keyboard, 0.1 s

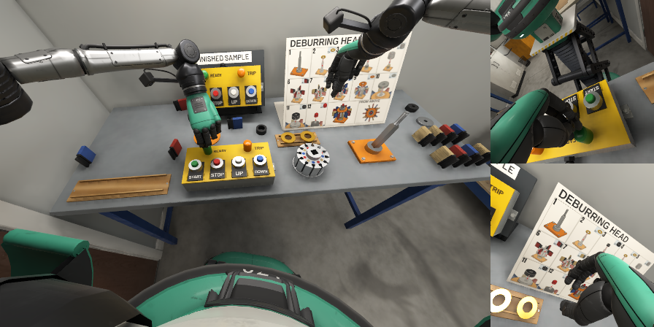R 247 261 444, -1 100 1, 14 -1 99, 25, tips 15 27 125, 24 67 126, 6 67 126, -10 40 66, -21 39 59. L -126 366 333, 1 100 -2, -34 3 94, 0, tips 15 -57 119, 23 -50 123, 5 -41 118, -10 -43 56, -22 -41 51. Base. Head 9 49. Camera 465, -1 82 57, 100 2 0

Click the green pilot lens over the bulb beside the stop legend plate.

L> d1 r5 thumb -2 6 6 index 2 -4 3 middle 0 -3 2 little 0 -1 -2
